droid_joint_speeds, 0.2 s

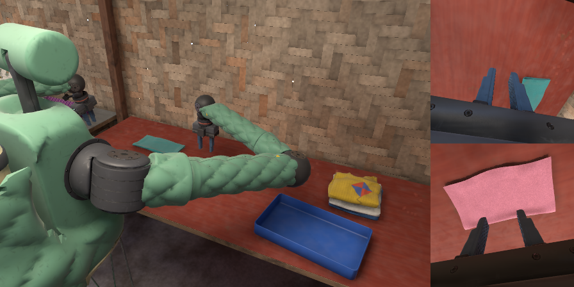R joints 72 36 -76 107 -103 97 69, 736 -83 913, 0 0 -100, -1 -100 0, 46. L joints 80 86 -82 126 80 -79 -49, 604 488 970, 21 -1 -98, 98 0 21, 22. Torso joints 651. Base. Camera -353 -722 1644, 77 42 -49, 48 -88 0

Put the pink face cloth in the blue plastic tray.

[-0.15, 0.00, -0.08, -0.04, -0.16, -0.14, -0.04, 0.58, 0.00, 0.00, 0.00, 0.00, 0.00, 0.00, 0.00, 0.80, 0.001, 0.000, 0.000, 0.00]
